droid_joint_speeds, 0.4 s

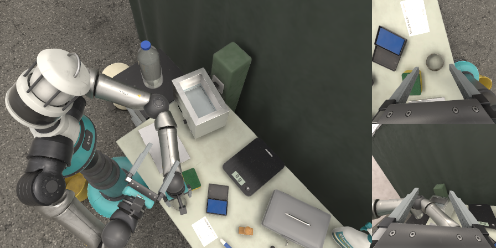R joints 33 27 13 134 -85 80 16, 353 -77 1250, 38 92 -7, 83 -38 -40, 80. L joints 72 -1 -96 74 -108 74 18, 391 -126 836, 6 -9 -99, -87 -49 -1, 80. Torso joints 269. Camera 445 -304 1988, -4 41 -91, 100 8 -1

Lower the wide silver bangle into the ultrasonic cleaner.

[0.00, 0.00, 0.00, 0.00, 0.00, 0.00, 0.00, 0.00, -0.18, -0.09, -0.10, -0.28, -0.09, -0.19, -0.12, 0.00, 0.000]
